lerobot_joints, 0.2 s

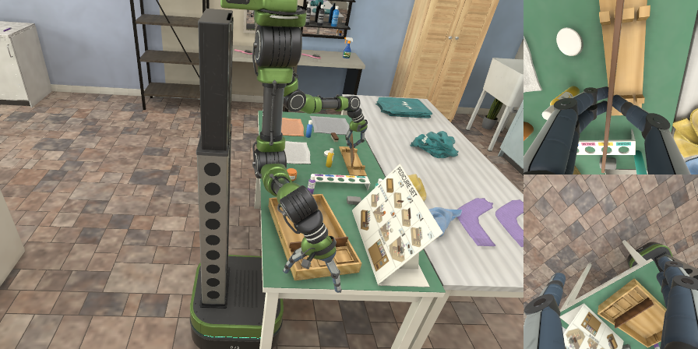R joints 80 0 111 31 -85 132, 208 -620 1076, 0 0 -100, -88 47 0, 126, tips 0 -75 146, 12 74 147, -12 74 147. L joints 24 15 71 24 -56 138, 568 401 942, -6 1 -100, 98 -17 -6, 0, tips 0 8 144, 12 -8 146, -12 -8 147. Torso joints 845. Base. Camera 10 -1308 1866, 4 83 -56, 100 -1 7
{"right_j1.pos": 80.2, "right_j2.pos": 0.1, "right_j3.pos": 111.0, "right_j4.pos": 30.8, "right_j5.pos": -84.8, "right_j6.pos": 132.2, "right_grip.pos": 100, "right_thumb_x.pos": 0.0, "right_thumb_y.pos": -74.9, "right_thumb_z.pos": 145.6, "right_index_x.pos": 11.5, "right_index_y.pos": 73.6, "right_index_z.pos": 146.7, "right_middle_x.pos": -11.5, "right_middle_y.pos": 73.6, "right_middle_z.pos": 146.7, "left_j1.pos": 23.9, "left_j2.pos": 14.6, "left_j3.pos": 71.0, "left_j4.pos": 23.6, "left_j5.pos": -56.2, "left_j6.pos": 138.1, "left_grip.pos": 0, "left_thumb_x.pos": 0.0, "left_thumb_y.pos": 8.4, "left_thumb_z.pos": 144.3, "left_index_x.pos": 11.5, "left_index_y.pos": -8.3, "left_index_z.pos": 146.1, "left_middle_x.pos": -11.5, "left_middle_y.pos": -8.1, "left_middle_z.pos": 146.6, "t1.pos": 844.7, "forward.pos": 0.0, "left.pos": 0.0, "turn_left.pos": 0.0}

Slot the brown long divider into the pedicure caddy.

{"right_j1.pos": 80.2, "right_j2.pos": 0.1, "right_j3.pos": 111.0, "right_j4.pos": 30.9, "right_j5.pos": -84.8, "right_j6.pos": 132.2, "right_grip.pos": 100, "right_thumb_x.pos": 0.0, "right_thumb_y.pos": -74.8, "right_thumb_z.pos": 145.6, "right_index_x.pos": 11.5, "right_index_y.pos": 73.6, "right_index_z.pos": 146.8, "right_middle_x.pos": -11.5, "right_middle_y.pos": 73.6, "right_middle_z.pos": 146.8, "left_j1.pos": 20.8, "left_j2.pos": 13.5, "left_j3.pos": 75.2, "left_j4.pos": 25.1, "left_j5.pos": -65.6, "left_j6.pos": 133.1, "left_grip.pos": 0, "left_thumb_x.pos": 0.0, "left_thumb_y.pos": -17.2, "left_thumb_z.pos": 128.7, "left_index_x.pos": 11.5, "left_index_y.pos": 12.3, "left_index_z.pos": 134.9, "left_middle_x.pos": -11.5, "left_middle_y.pos": 15.2, "left_middle_z.pos": 134.2, "t1.pos": 844.7, "forward.pos": 0.1, "left.pos": 0.0, "turn_left.pos": 0.0}
